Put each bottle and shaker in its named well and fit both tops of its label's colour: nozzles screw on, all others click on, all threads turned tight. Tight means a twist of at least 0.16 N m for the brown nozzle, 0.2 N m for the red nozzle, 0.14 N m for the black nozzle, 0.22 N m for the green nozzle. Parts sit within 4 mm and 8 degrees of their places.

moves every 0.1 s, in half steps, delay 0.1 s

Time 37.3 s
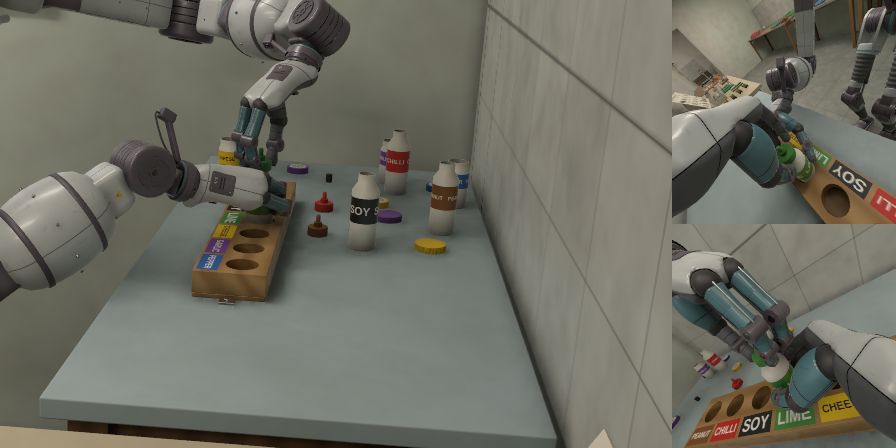C517 R477622667527547584595500470041t522526653i534586654m509588654e351647570 L477603669497600497544504590042t521473653i534411655m509411654e430557780

Rt502524495i499489498m499487496 L496496502501412497500e439472565
L497496499499416498500
L499496498499424498500
Rt502523495m500487496 L499500498499428498500
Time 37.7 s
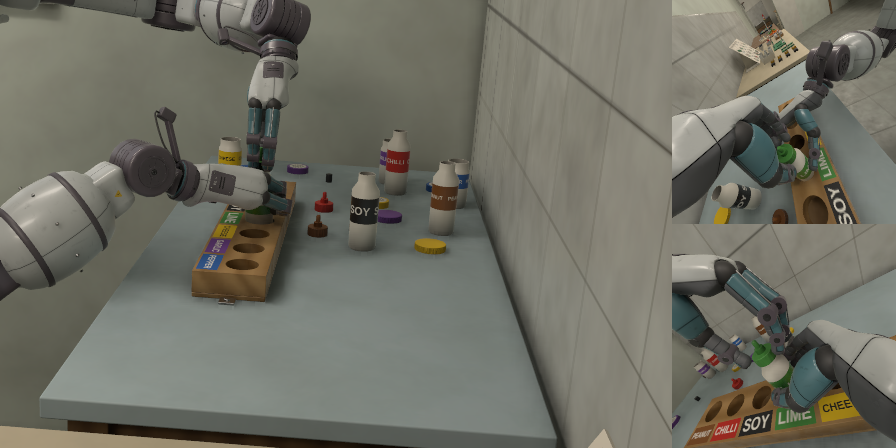C517 R477621667527547584595500470040t522527653i534587655m508588655e351646570 L477602669499600498485502599042t521473653i534411655m509411654e419552792

Rt502521495m500488496 L499498498499428498500
Ri499490497 L497498499500430500500
Rt502520496i499490498 L497498499502430499500
L500498500502426499500
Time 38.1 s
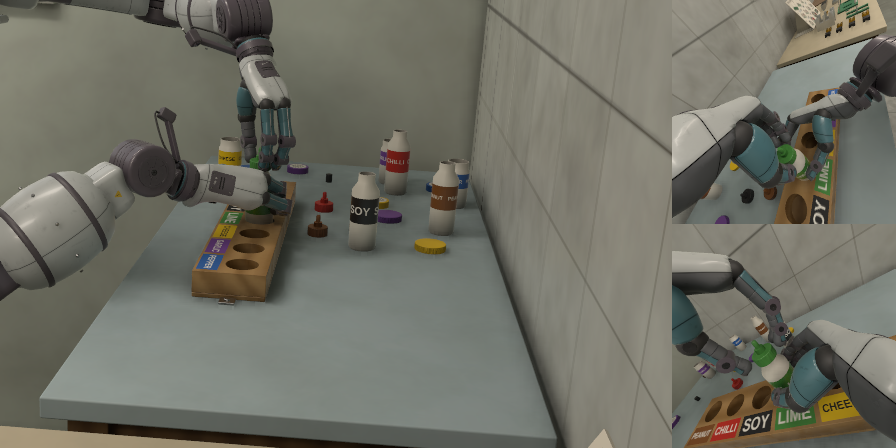C517 R477621667527547584595500470040t522527653i534587654m509588654e351646570 L477602669500600498438502579042t521473653i534411655m509411654e415551795

L502500499502420499500
L502500499502414499500
L501500497504406500500
L501502497504400500500e574538416
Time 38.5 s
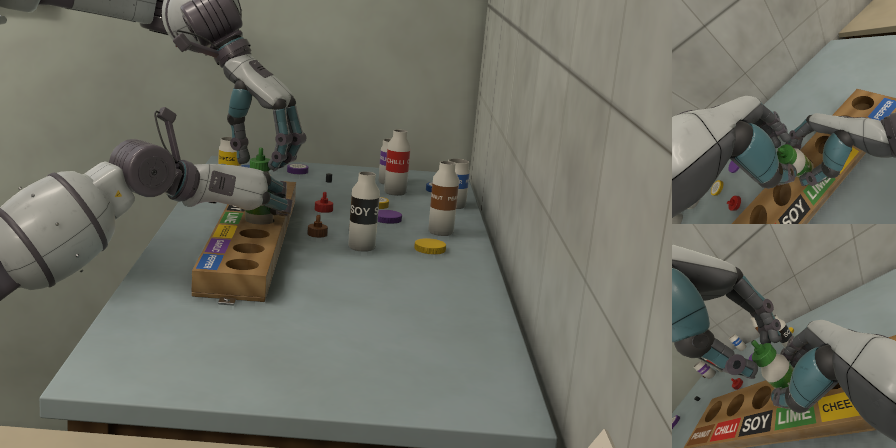C517 R477621667527547584595500470041t522526653i534587655m509588654e351647570 L477602669501600498405501530042t521474653i534411655m509411654e419555791

L501504497504394500500
L502502499504402500500
L499502498505430502500e555526419
Rt502519496i499491498m499489497 L499500498505454502500e543488448
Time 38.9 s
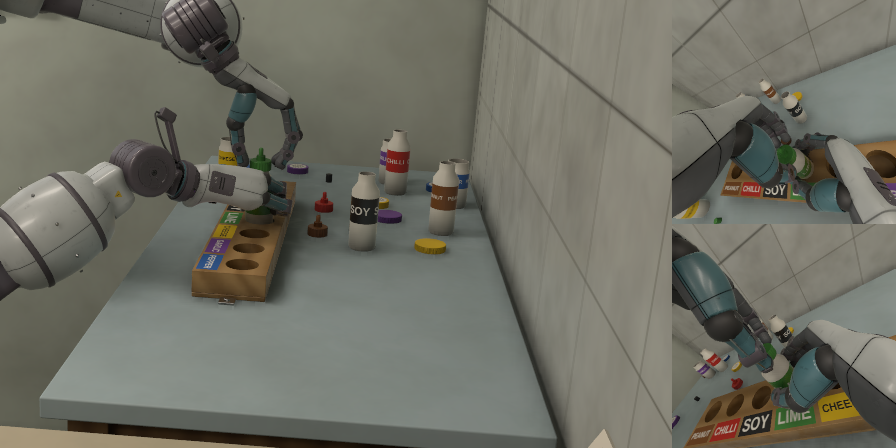C517 R477622667527547584595500470041t522526653i534587655m509588654e350646570 L478602668501600498408500461042t521473653i534411655m509411654e434564774

Rt501519496 L500500500504464500500e541442467
L500500500503464501500e542412472
L501500502503464501500e538406473
L500500500501460502500e535414464
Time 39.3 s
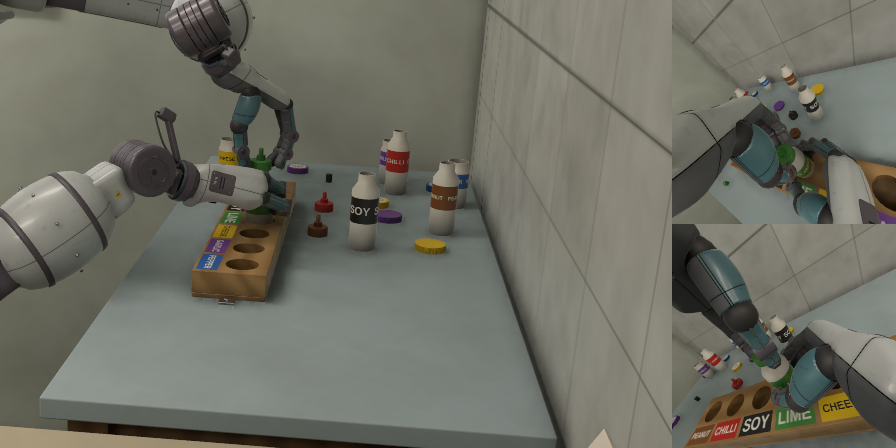C517 R477621667527547584595500470041t522526653i534587655m508588655e351646570 L477602668501600499422500437042t521473653i534411655m509411654e442555766

L500500500502450504500e537410454
L501498502501438502500e536408443
L501500502501434502500t500497500i500501500m500502500e529424444
L500502500501438502500t500493500i500505500m500505500e522448452
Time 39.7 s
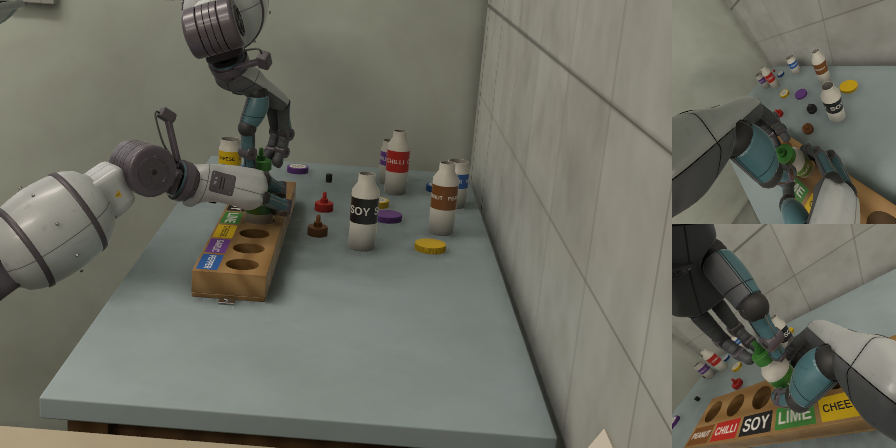C517 R477621667527547584595500470041t522526653i534587655m508588655e351646570 L478603669501600499453500412042t521473653i534411655m509411654e450536757

L500500500501448502500t500490500i500508500m500509500e516468462
L500500500501468502500t500493500i500511500m500510500
Lt501498499i500499499m500500499
Lt502490497i499500499m499501498
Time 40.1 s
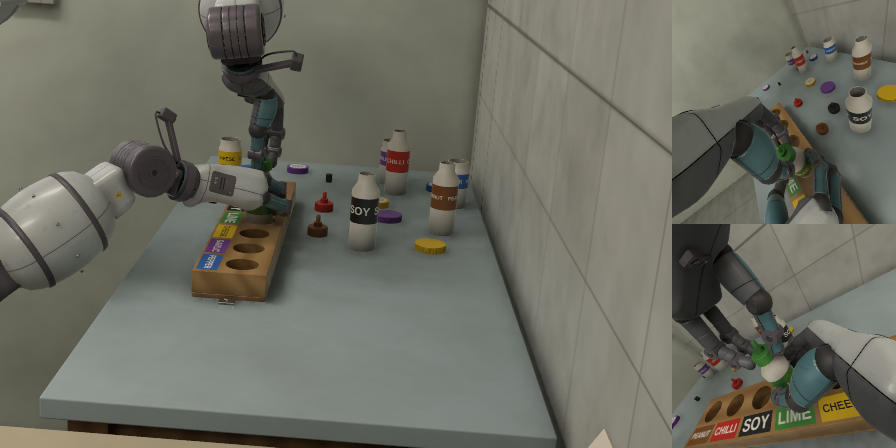C517 R477622667527547584595500470041t522526653i534587655m508588655e351647570 L478603669501600499482499402029t521468654i534419655m509419655e453528750

L499502498499504503500t503479493i499504497m499505496e500492500
L500500500499522503500t503475492i499510497m499510496e496474505
L500500500500546500500t502478493
L500498500499574498500t502478493i499512497m500511496e479472542
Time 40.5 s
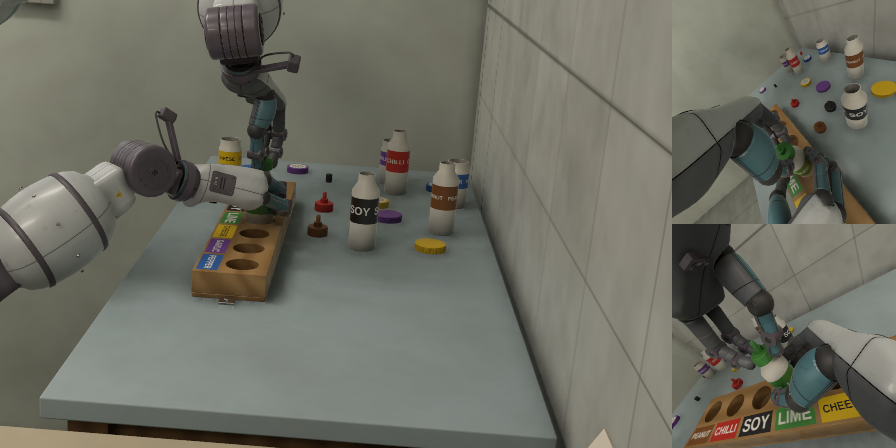C517 R477621667527547584595500470041t522526653i534587655m508588655e351647570 L478603669499600499471499404027t522464652i534417654m509417653e453526750

L498500501497596499500t502478494m500511497
L498498501497606499500e453478583
L499498503497608499500
L500500500497610499500e430492604
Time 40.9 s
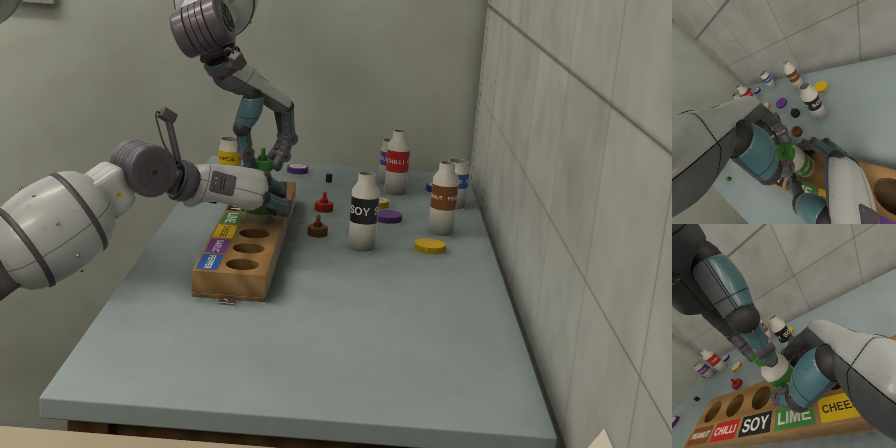C517 R477621667527547584595500470041t522527653i534587655m508588655e351646570 L478603668499600500417499444026t522465653i534418653m509418653e447521761

L500502500496608500500
L500498500496604500500e419506601
L498500501496598500500
L500500500496588500500e437504569
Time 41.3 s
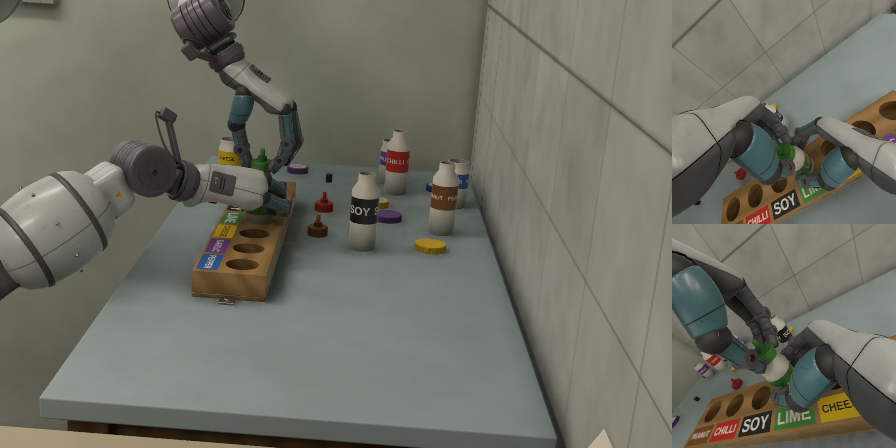C517 R477622667527547584595500470041t522527653i534587655m508588655e351646570 L477603668499600502402499518026t522465653i534418653m509419653e432520781

L500498500496578500500
L500500500496572502500t501477493
L500500500496566502500e479490520
L502500499496562502500
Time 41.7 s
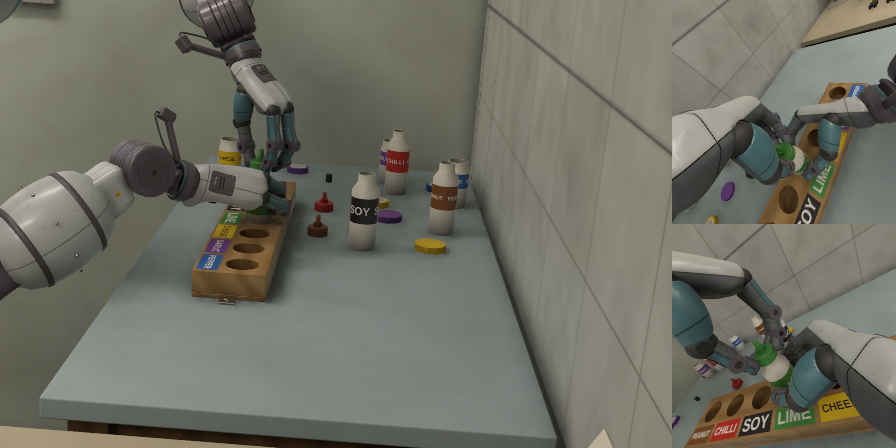C517 R477621667527547584595500470041t522527653i534587655m508588655e350646570 L477604668500600503427498568026t522465653i534418653m509419653e422521791

L502500499496558502500
L502500499496556502500
L500500500498558501500e507516496
L500500500498560501500e512540494
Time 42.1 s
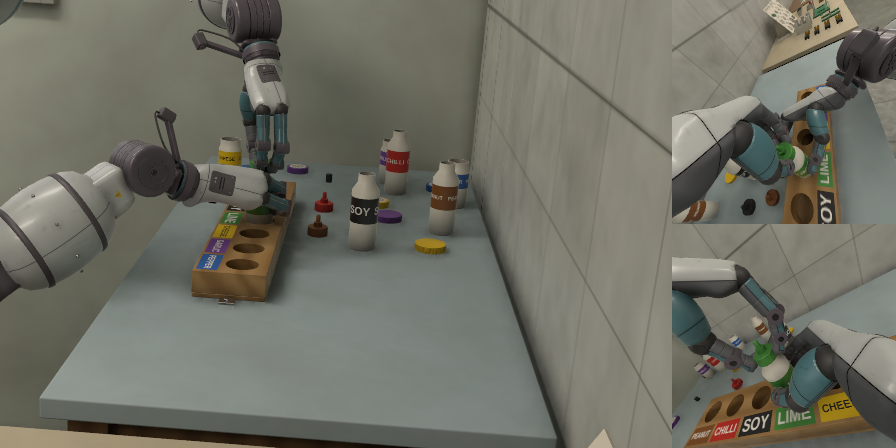C517 R477621667527547584595500470041t522527653i534587655m508588655e351647570 L477604669501600502457499590026t522465653i534418654m509419654e421519791

Rt501519496i498490497m500488496 L499500498499560503500e519556488
L499500498499562503500
L499500498499572503500
Rt501522495i499489498m500488496 L499504498499582503500t500479494i498510498m500509497
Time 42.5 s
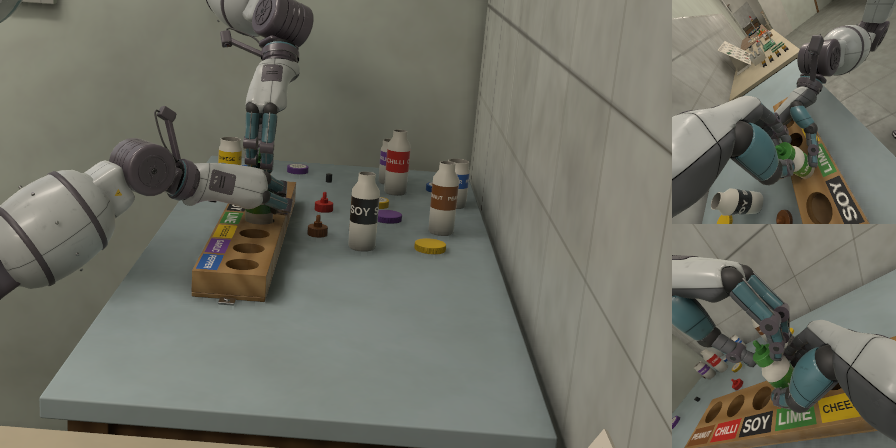C517 R477621667527547584595499470041t522526653i533587654m509588654e350646570 L477603669501600501500499600026t522465653i534418654m509418654e424527789

Rt502523495i499488498m500487496 L499500498499578503500t500491498i499505499m500504499
Rt502524495 L499500498499564503500t500501500i500500499m500501500e543508453
Rt501523495 L499500498501542502500i500499500m500499500
Rt501522495i499489497m499488496
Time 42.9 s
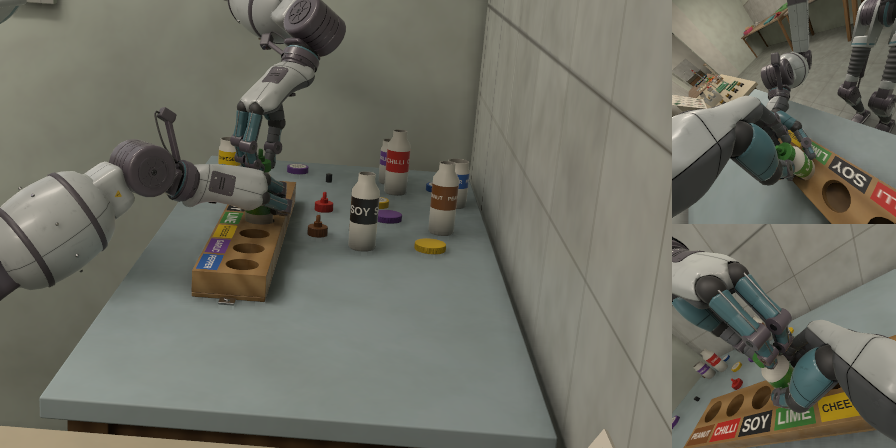C517 R477622667527547584595500470040t522526653i534586655m509588654e350646570 L477604668501600500555500584029t522467653i534417654m509418654e433531781

Rt501521495i499490497 Lt500500499i500499500m500498500
L498500501t500501500i500498500m500498500
Rt501520496 Lt500505500i500494500m500494500
Rt502522495 Lt499506500
hold
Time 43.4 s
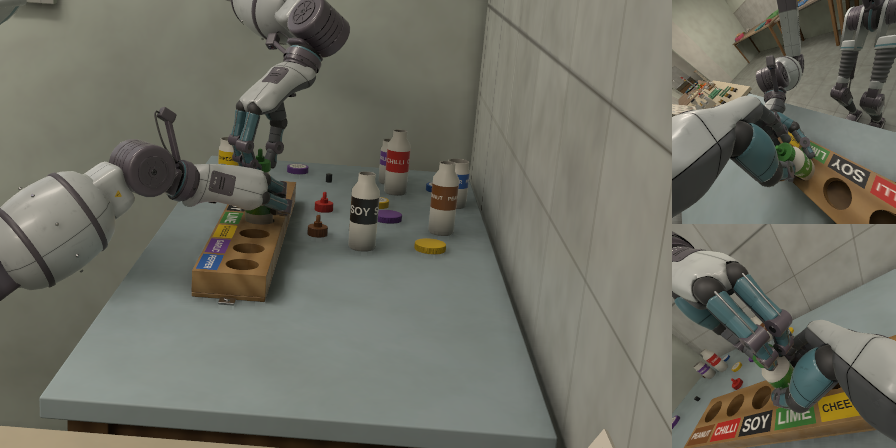C517 R477621667527547584595500470040t522526653i534586654m509588654e351647570 L477604668501600501558499582034t522469653i534414654m509415654e435531778

L500500500500494500500t500503500i500499500
L500498500500474500500
L498498501500452500500t500500501i500501501
L499498503500432500500e457486547
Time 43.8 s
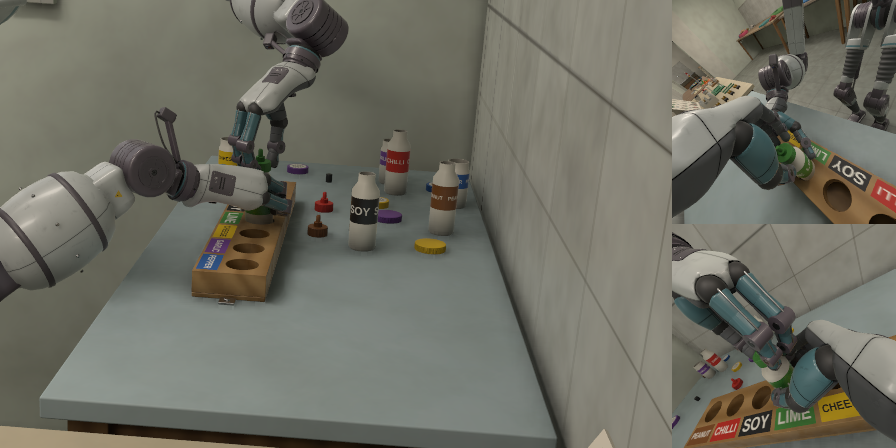C517 R477622667527547584595500470040t522526653i534586654m509588654e351647570 L477604668501600501551499586043t521474653i534410654m509411654e434531780

L498496501500420500500
L498496501499420498500
L497496499499428498500e463482533
L499496498499434498500
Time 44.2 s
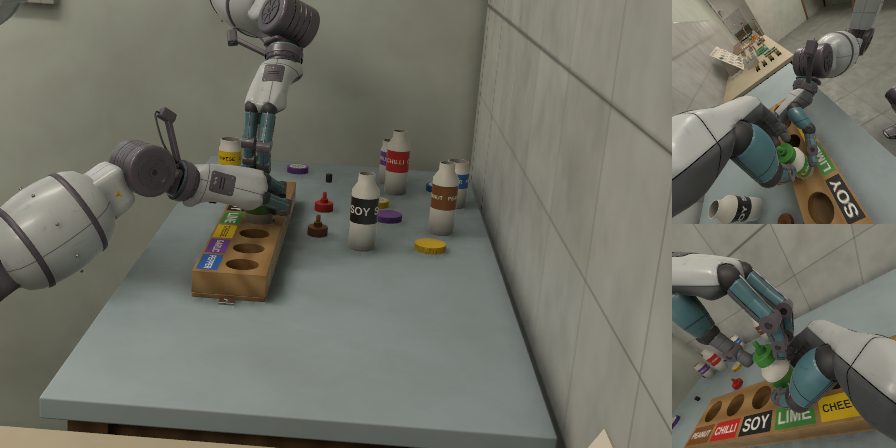C517 R477621667527547584595500470040t522526653i534586654m509588654e351647570 L477603669500600502500498600042t521473654i534411655m509411654e425528789

L500498500499438498500
L498500501500438500500
L498498501500438500500e487520514
L499498498499438498500e494544505
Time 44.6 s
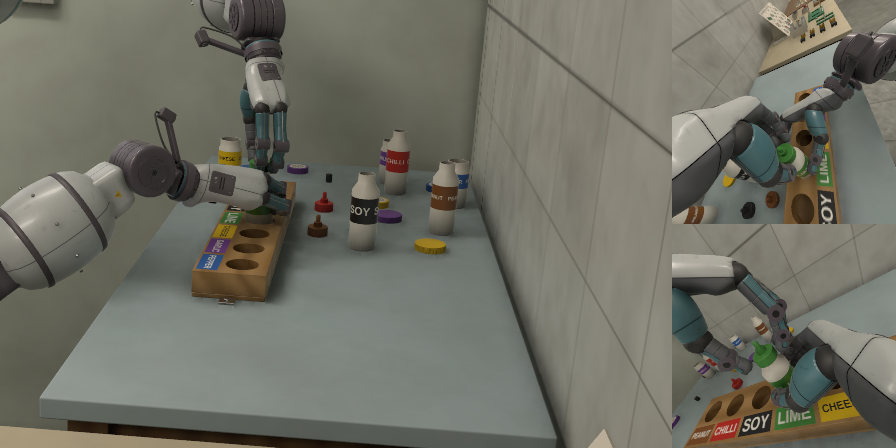C517 R477621667527547584595500470040t522526653i534586654m509588654e351646570 L477603668499600502460498592042t521473654i534411655m509411654e420526793

L500500500501432497500
L502500499501426497500
L501502497502422499500
L501502497502416499500
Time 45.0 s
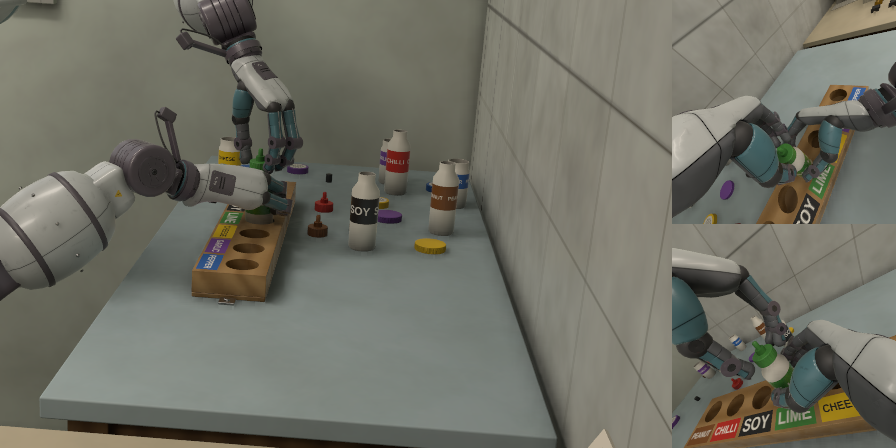C517 R477621667527547584595500470040t522526653i534586654m509588654e351646570 L477603669499600501418499557042t521473654i534411655m509411654e421532793

L500502500502410499500
L500502500504404498500e573508424
L500504500504402500500t500497500i500503500m500501501
L502502499504416500500t500494500i500507500m500505501
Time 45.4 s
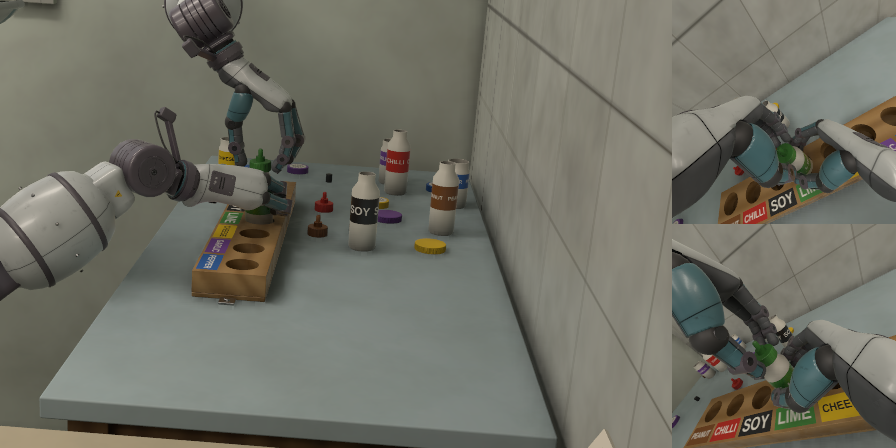C517 R477621667527547584595500470040t522526653i534586654m509588654e351647570 L477603668499600499400498495042t521473654i534411655m509411654e432535782

L499502498504438500500t500491500i500510500m500508500
L498502501504466500500t500490500i500506500m500510500e528502458
Lt500501500m500506500
Lt501498499i499503499m500501499
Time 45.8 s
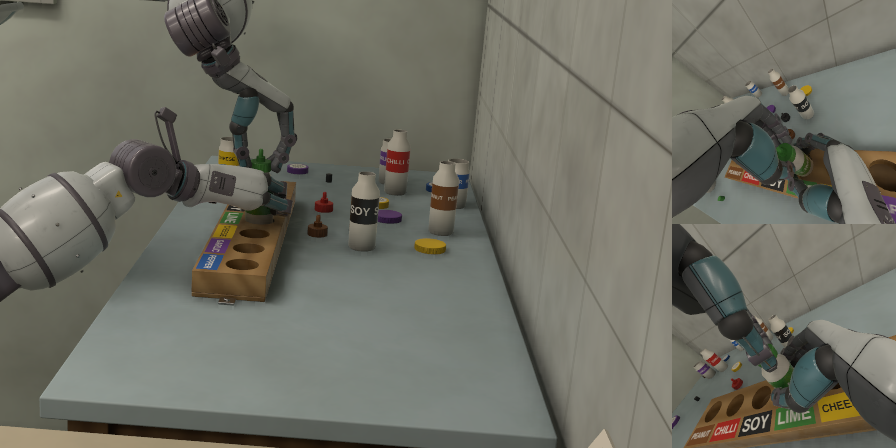C517 R477622667527547584595500470040t522526653i534586654m509588654e351647570 L477603668499600498413499451030t521468654i534418655m509418655e442538770

L500502500502504499500t502488497i499508498m500504498
L499500498500520500500t502477494i498511497m499508496
L500500500500542500500t503470491i498515496m499512496
L499500503500570500500t503472491m499511495e451488566
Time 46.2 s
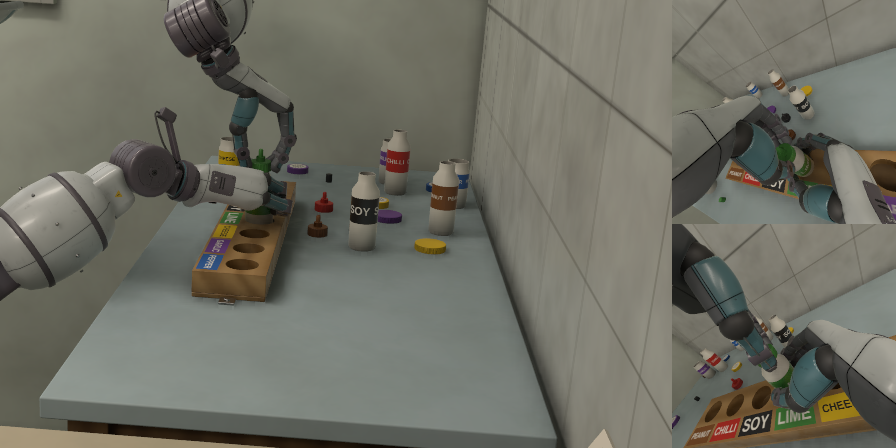C517 R477622667527547584595500470040t522526653i534586654m509588654e351646570 L477603668499600500410499456028t521467653i534419655m509419654e441537770

L499500503498590501500i498516495m500511495
L498500501498598501500e425490586
L501498502496598500500
L503498501496590500500
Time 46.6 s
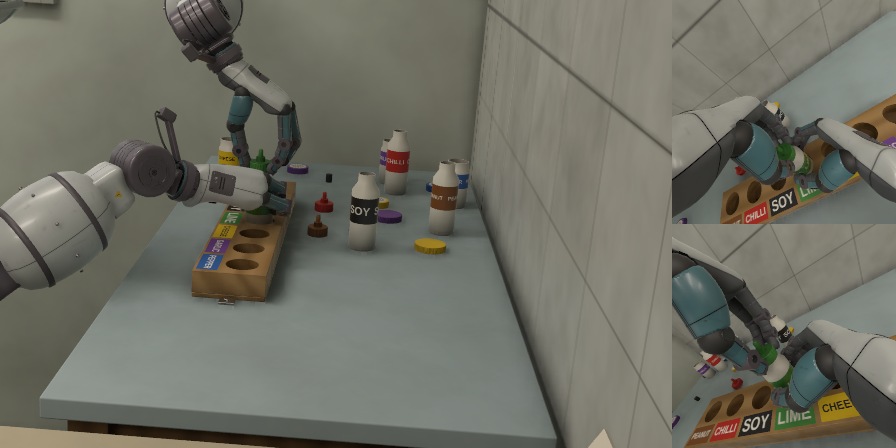C517 R477621667527547584595500470040t522526653i534586654m509588654e351646570 L477604668499600502401499513026t521466653i534420655m509420654e430535784

L501500502496582500500e454488542
L500500500496576500500
Rt501523495i498489498m500487496 L502498499496570502500e483480515
L502498499498566501500
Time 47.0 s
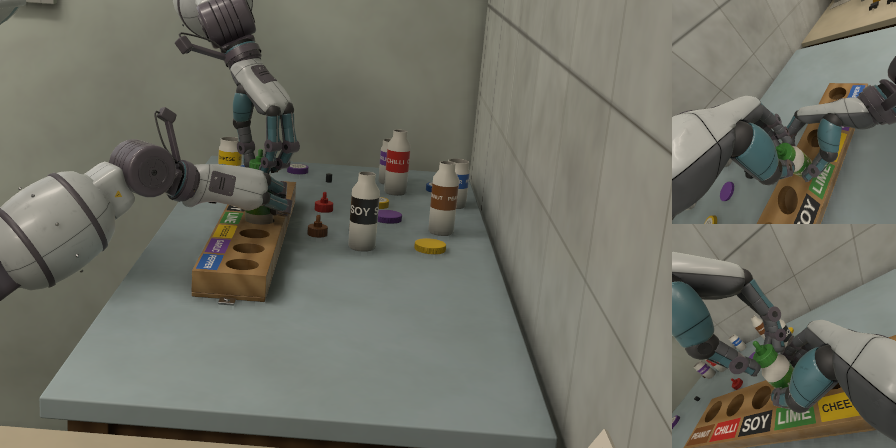C517 R477621667527547584595500470040t522526653i534586654m509588654e351647570 L477604668500600502427499568026t521466653i534420655m509420654e420533793

Rt502523495 L502498499498564501500
L502500499498564501500
Rt502522495 L502500499496562502500
L501500497496564502500
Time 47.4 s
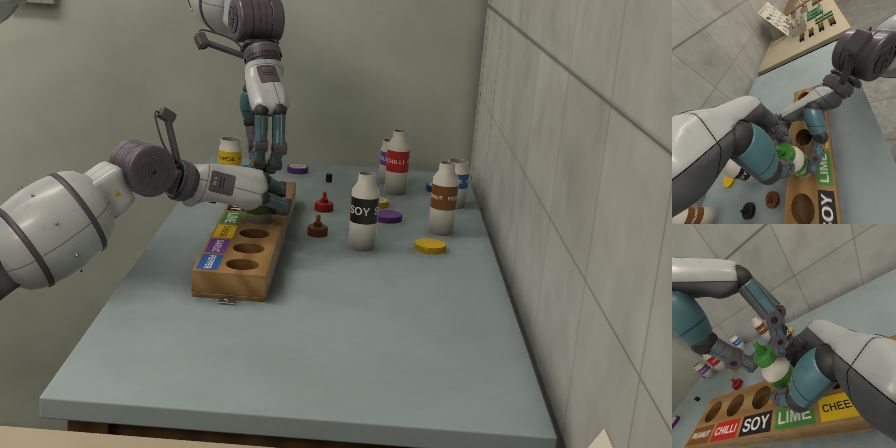C517 R477621667527547584595500470040t522526653i534586654m509588654e350646570 L477604668501600502466498594026t521466653i534420655m509420654e420531793

L501498497498570501500
L499500498500576500500
L499500498498584501500e550514449
L498500496499594503500
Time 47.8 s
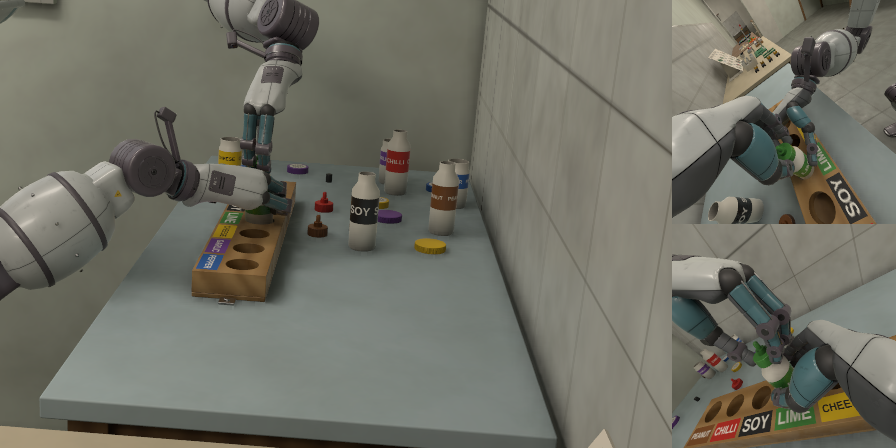C517 R477621667527547584595500470040t522526653i534586654m509588654e350646570 L477604668502600501516498599026t521466653i534420655m509420654e426534788

L500498496499600503500e566510423
L500498496501602502500
Rt501521495i499490498m499488496 L498498496501602502500e560502417
L496500497501602502500
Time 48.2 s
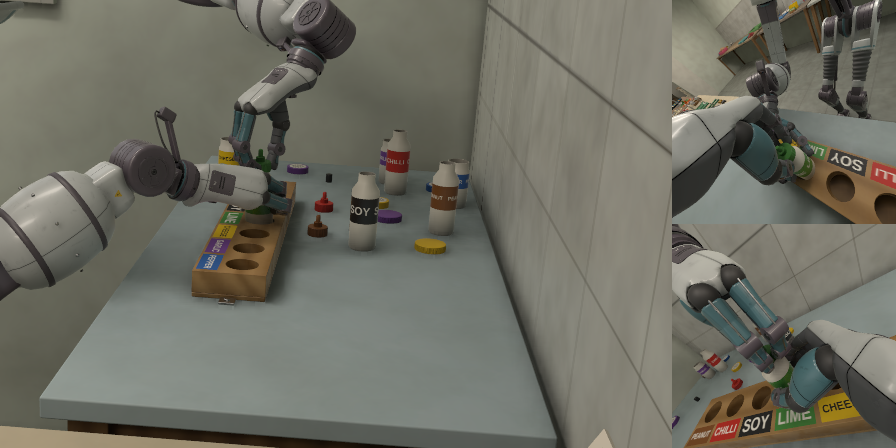C517 R477621667527547584595499470040t522526653i534586654m509588654e350646570 L477604668502600500576499565026t521466653i534420655m509420654e439537774

L496498497501602502500e552494414
L497498499501604502500
Rt501523495 L497498499503596501500t499473491m499510496e535490432
L497500499503578501500t495473492i497518495e526474446
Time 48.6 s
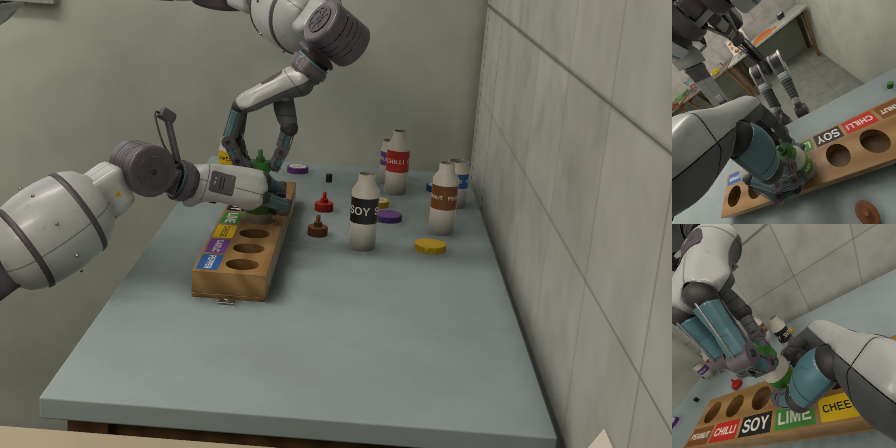C517 R477621667527547584595499469041t522526653i534586654m509587654e350647571 L477604668501600498600498496026t527466653i534418655m509421654e449536758

L497498499503554501500e518460461
L496498500503528501500t491473491m500506497
Lt490474491i498519494
Lt489475492m501506498
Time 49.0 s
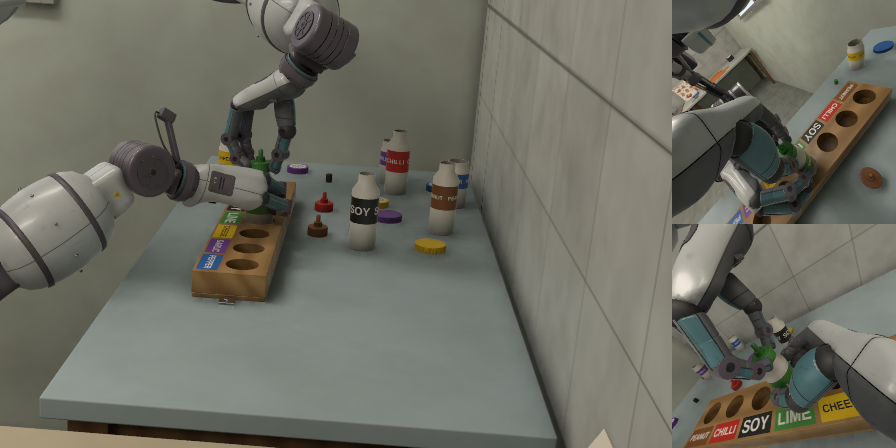C517 R477621667528547584595499469041t523525653i534586654m509587653e350647571 L477604668501600499591499458025t529465653i534417656m508423653e453531750

hold
Rt500514498i499495499m500494499 Lt495485496i499511497m501503498
Rt500502500i500499500m500499500 Lt499497500i499502500m500501500
Rt500499500i500501500m500501500 Lt501500500i499499500m499500500
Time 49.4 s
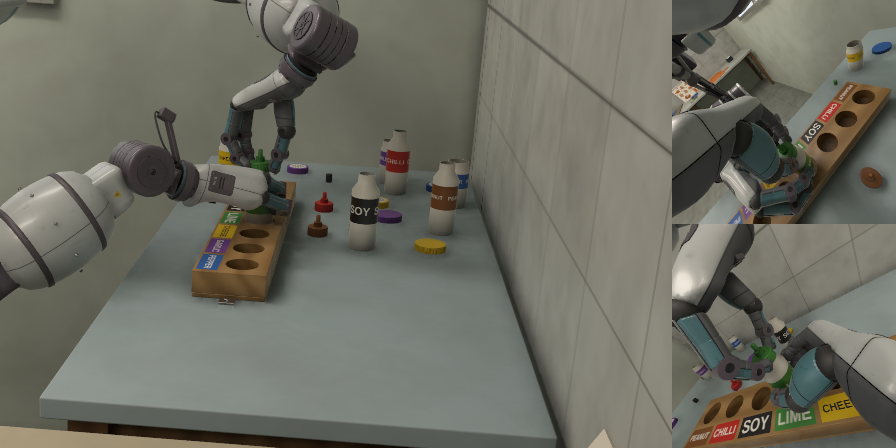C517 R477622667528547584595499469041t523525653i534586654m509587653e350647571 L477604668501600500591499458025t529465653i534418655m508423654e453531750

Lt499500500m499499500
Rt500499500i500501500 Lt499500499i500500499m500498499
Rm500501500 Lt499501499i500500499
Rt500496500i500504500m500504500 Lt499504500i500496500m500495500
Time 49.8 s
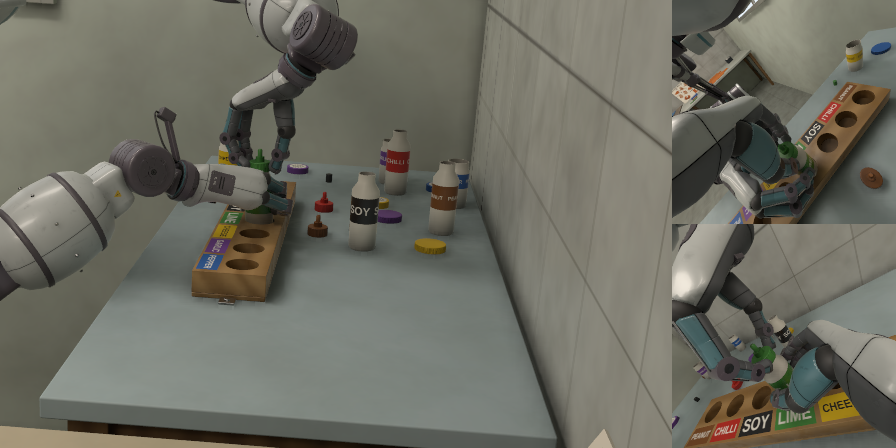C517 R477621667527547584595500470045t523523654i534588655m509589654e350647570 L477604668501600500590499457029t530467654i534415656m507422654e453531750

Rt500495499i500509499m500508500 Lt495508500i500492500m501489501
Rt499496500i500509500 Lt493509500i500492499m501488501
Rt499499500i500505500m500503501 Lt493505500i500496499m501492501
Li500500499
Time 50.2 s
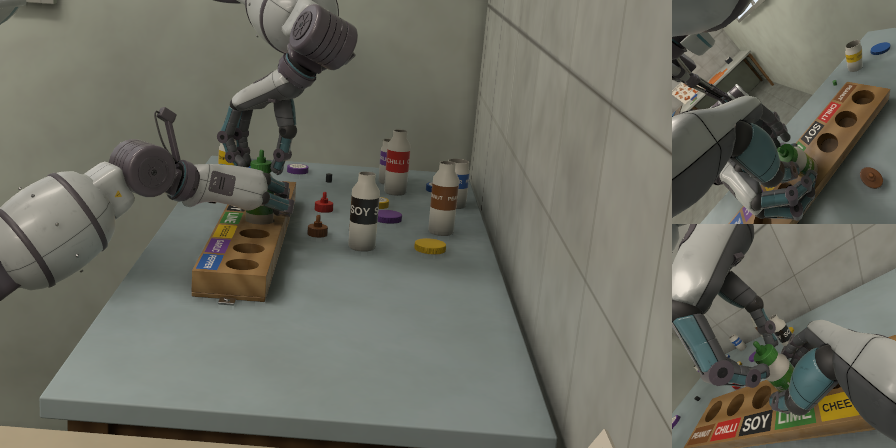C517 R477621667527547584595500470056t522519653i534595654m509596654e351647570 L477604668501600500590499457044t526474653i534408655m508412654e453531750

Li500501500
Lt499499500i500501500
hold
hold
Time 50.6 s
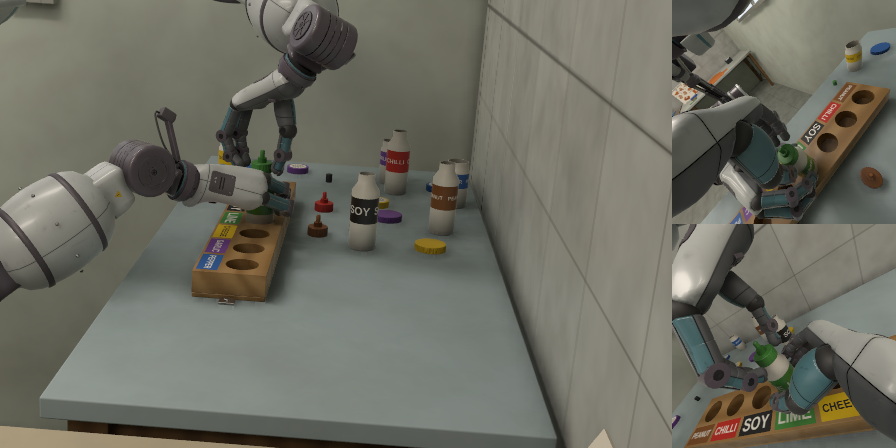C517 R477621667527547584595500470057t522519654i534597655m509596655e351647570 L477604668501600500590499457046t522475653i534408654m509409655e453531750

Lt499500500
R499498498t500498500i500502500m500502500 L500496500
R499496494t500496500i500504500m500504500 L500488500e497480504
R495494487 L500478500e499464498
R492488477t500498500i500502500 L502472499e500458496
R489484470 L500476500500496500500e498474501
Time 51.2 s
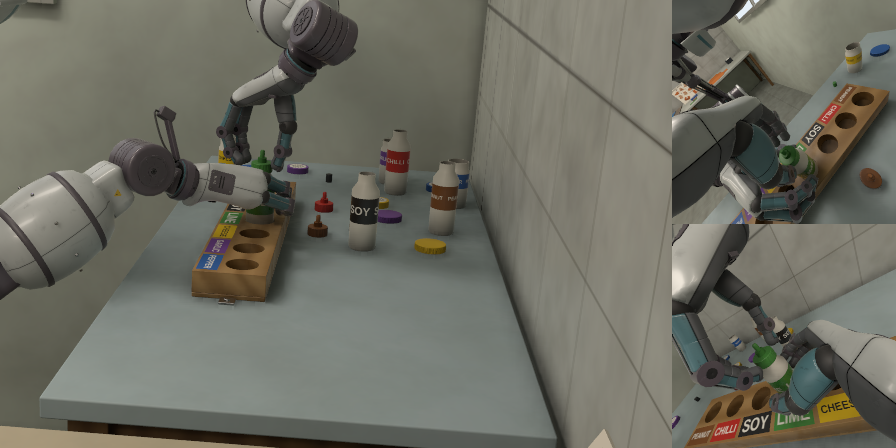C517 R477621666527547584595500470063t522516654i534600655m509599655e350646569 L477601668501600500590499457047t521475653i534408654m509409655e453527750

R487478462 L500482500500484500500e496490509
R491478462498498501500 L500490500500470500500e491498521
R508480469493490504500 L501496502500454500500e490502523
R526480473488482504500 L503494501500448500500
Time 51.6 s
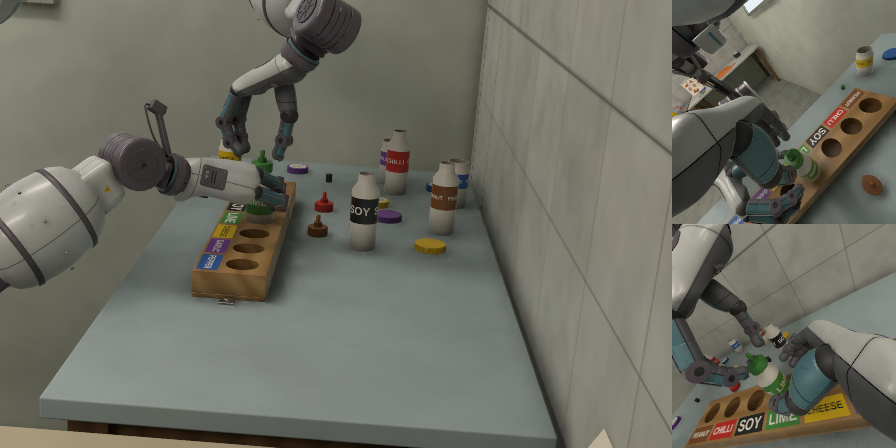C517 R474617658526547584595500470064t522516654i534600655m509600655e349645562 L476598668501600500595499467047t521475653i534408654m509409655e452524751

R537482472484476504500 L502494499498456501500
R543478466479474504500 L499494507498470501500t500503500i500497500m500497500
R546472463477470503500 L494498528498482501500t500506500i500495500m500494500
R546470463477470503500 L488504554500486500500e470498554
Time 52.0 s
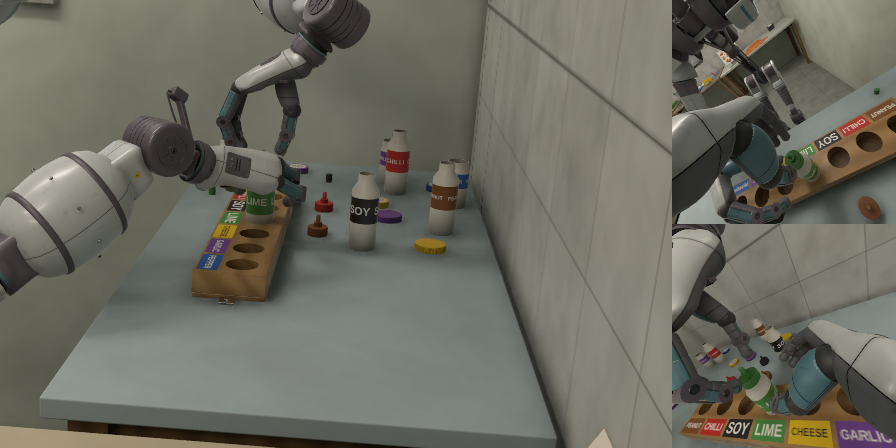C517 R480613653515555582599500483064t522516654i534600655m509600655e366634548 L477596668501600500600499496047t521475653i534408654m509409655e449525757

R546472463476470501500 L484508578500486500500e457498572
R547472464477468499500 L482508595500484500500t500501500e445506585
R547472464477468499500 L480510605498482501500e436510590
R546470463478470498500 L480510609500482500500e429506589
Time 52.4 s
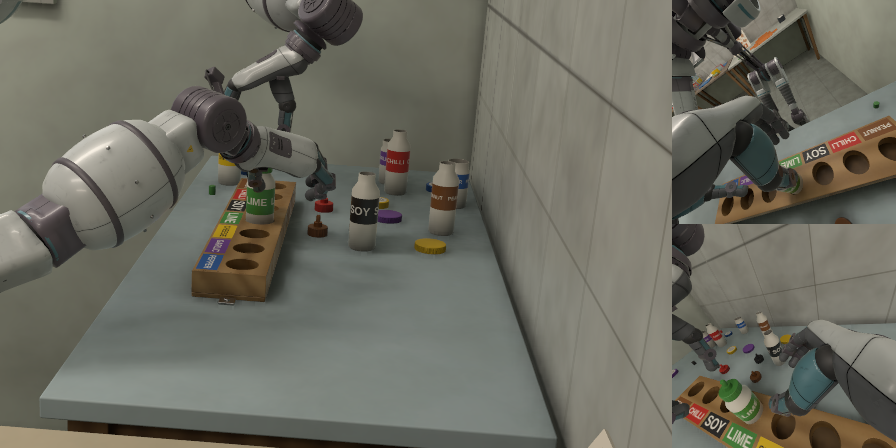C517 R490608644495570571600499508064t522516654i534600655m509600655e384617536 L473598683502600500600498509057t521481653i534404654m509403655e440525771

R546470463478470496500 L480510609501482502500e426506584
R544474463477470494500 L480512608501482502500
R545474465478470493500 L480512608501482502500
R543472466478470493500 L480510609503482501500
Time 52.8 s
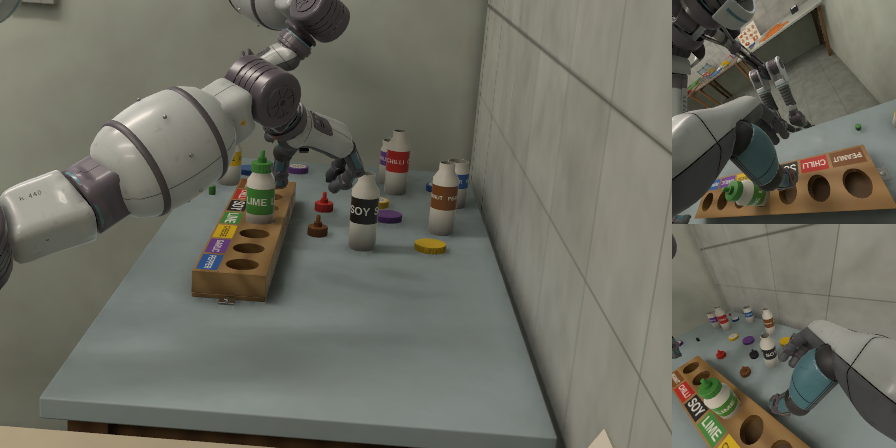C517 R499602636483581556595499530064t522516654i534600655m509600655e398602533 L468600707501600500597499523057t521481653i534404654m509403655e424527789

R543474466477470491500 L480510609502482499500
R543472466478470489500 L480510608500482500500e419506556
R542474464480470488500 L480510608501482502500
R542474464482470487500 L480510608503482501500
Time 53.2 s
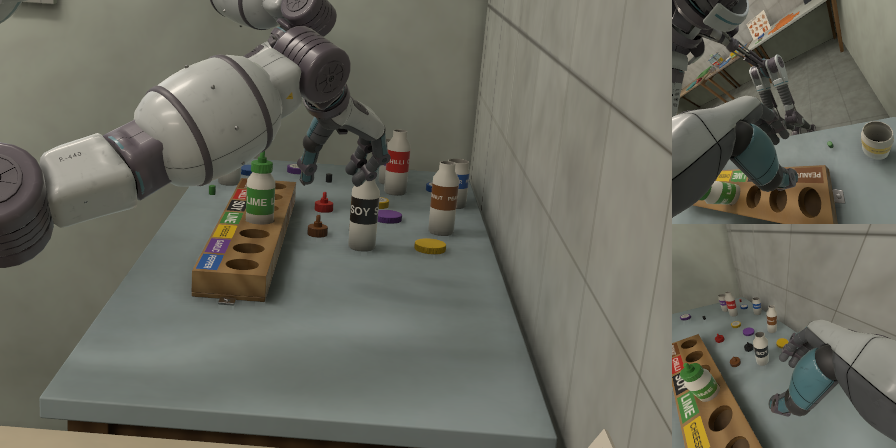C517 R508597628478590538586500551064t522516654i534600655m509600655e409589535 L463602730501600500593499536057t521481653i534404654m509403655e406530803

R541478465482470487500 L480512608503480501500
R541472465481470485500 L480512605500480500500
R541472465482470482500 L480514601500482500500
R539476466485470483500 L484516585502486499500
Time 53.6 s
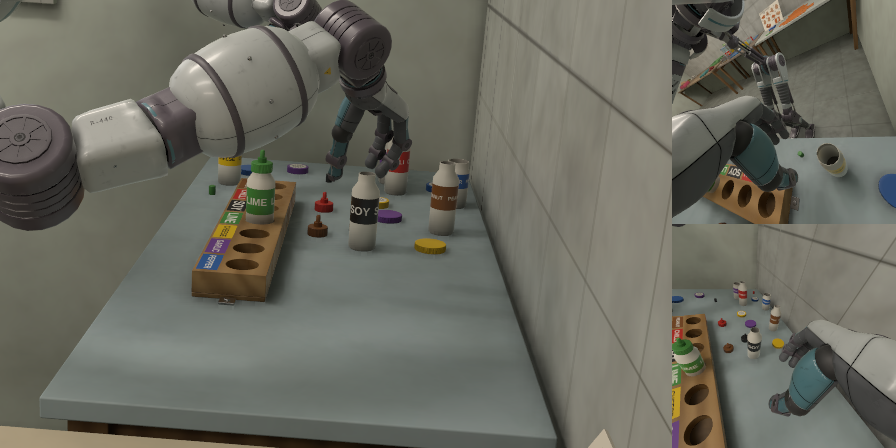C517 R517592620481596521572499569064t522516654i534600655m509600655e417578539 L459605753501600500587499549057t521481653i534404654m509403655e388532812

R538476464485472483500 L489522557503488501500
R540478464485472481500 L496526531503492501500
R540482464486472482500 L499516512
R535490468490476485500
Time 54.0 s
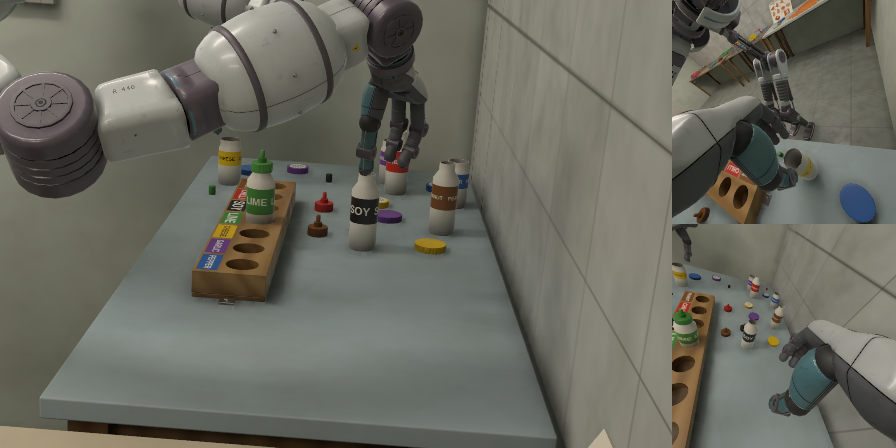C517 R526586612491599507556499583064t522516654i534600655m509600655e423570542 L456609766500600501582500557057t521481653i534404654m509403655e380533815

R524502476494482488500
R511512487495488491500
R504510495495494496500
hold
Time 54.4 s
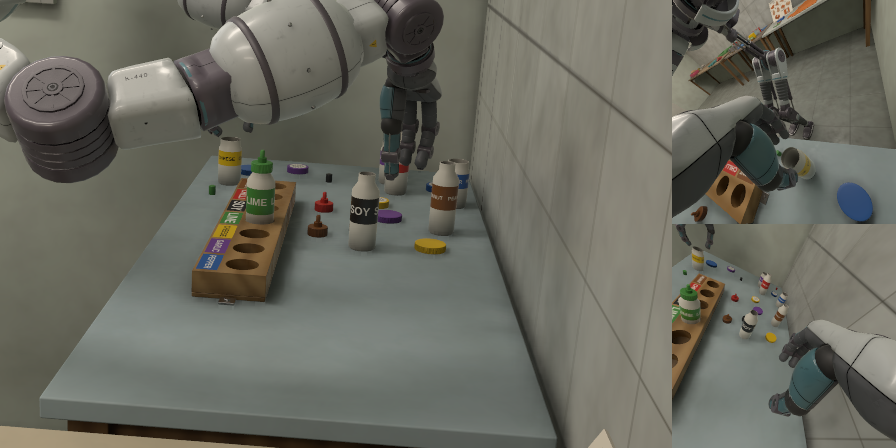C517 R532586607499600502543499590064t522516654i534600655m509600655e425566544 L456610766500600501582499557057t521481653i534404654m509403655e380534815

hold
hold
L500518500
L500538500497500499500
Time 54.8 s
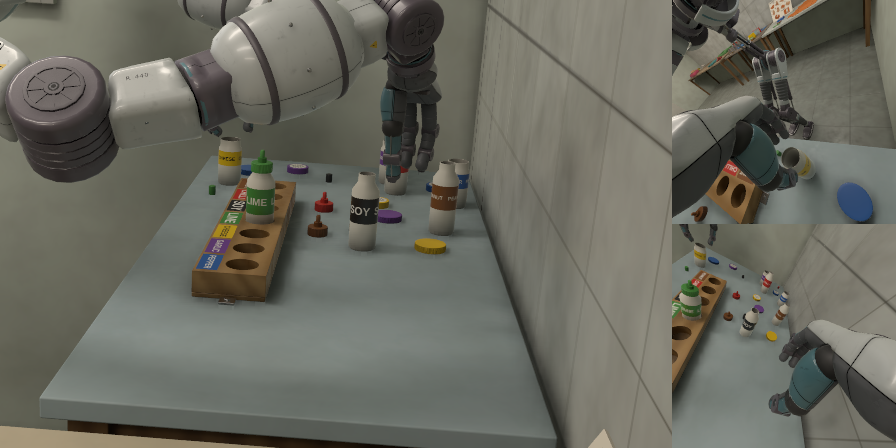C517 R532587607500600500542500591064t522516654i534600655m509600655e425566544 L456610766500600501582499557057t521481653i534404654m509403655e380533815

R500500500 L501552502
L501554502
L498544501
L498528501
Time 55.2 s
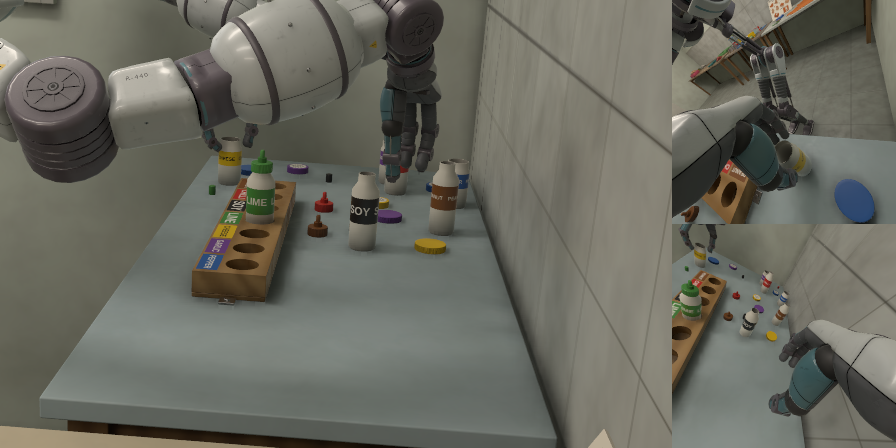C517 R532587607500600500542500591064t522516654i534600655m509600655e425566544 L456619766500600500583500556057t521481653i534404654m509403655e382534814

L500514500
hold
hold
Lt500498500i500501500m500502500
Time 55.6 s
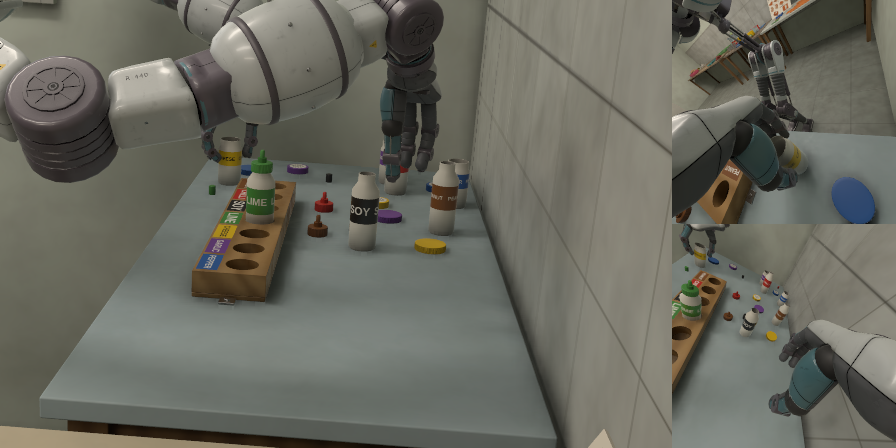C517 R532587607500600500542500591064t522516654i534600655m509600655e425566544 L456623766501600500582499557057t521481653i534404654m509403655e383535814

Lt500494500i500505500m500505500
Lt500491500i500508500m500509500
Lt500489500i500511500m500511500
Lt500499500i500501500m500501500
Lt501495499i500501500m500501499
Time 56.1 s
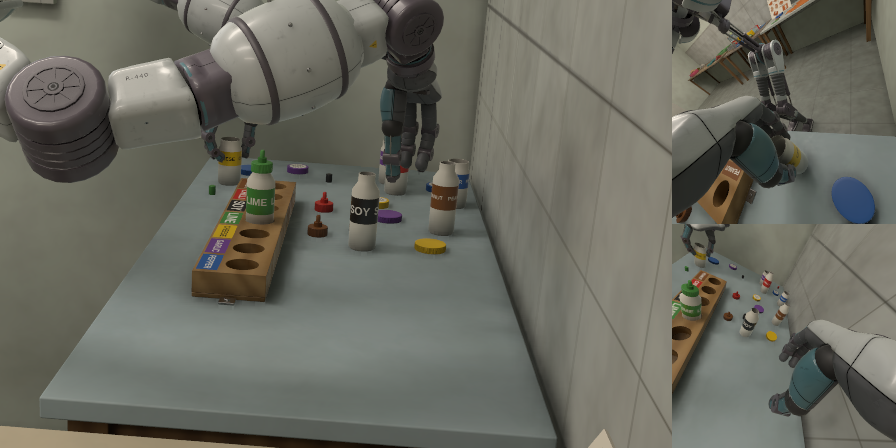C517 R532587607500600500542500591064t522516654i534600655m509600655e425566544 L456623766501600500583499557042t521473653i534411655m509412655e382535814

Lt501489498i499503499m500503498
Lt501487497i499506499m500506498
L500496500
L500482496500496500500t501488498i499508499m500507499
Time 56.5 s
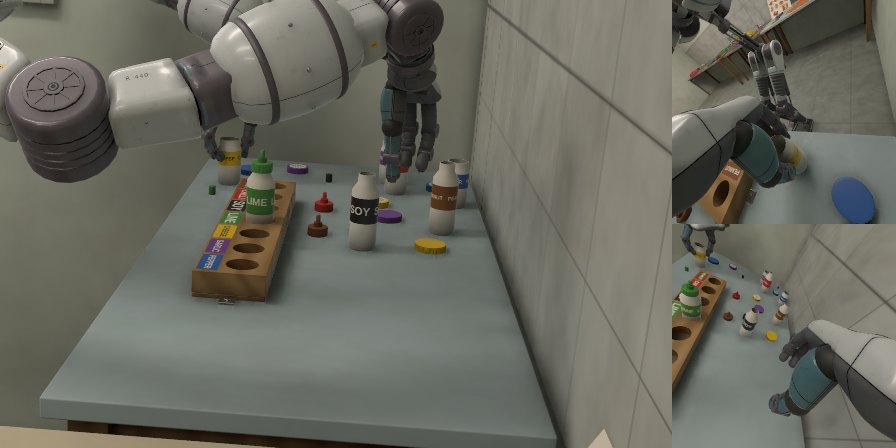C517 R532587607500600500542500591064t522516654i534600655m509600655e425566544 L456623766501600500583499557040t522471653i534410654m509411654e382535814

L502464487500490500500
L506454463500480500500t500488498m500507498
L510452436500472500500
L512454415500466500500
